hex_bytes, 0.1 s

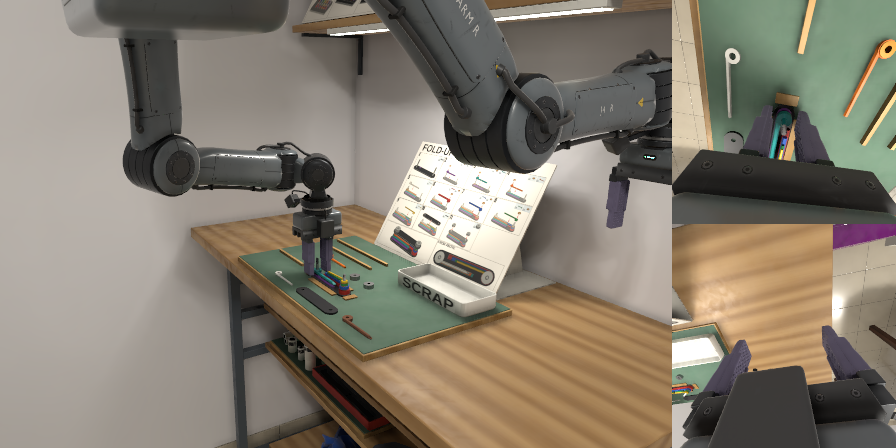R 466 228 780, 0 100 0, 51 0 -86, 94. L -39 414 1110, 0 100 -1, 86 1 51, 30. Base. Camera 452, 0 28 96, 100 0 0

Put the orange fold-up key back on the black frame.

8008008008008008000008017FE777800800800AD3800800800
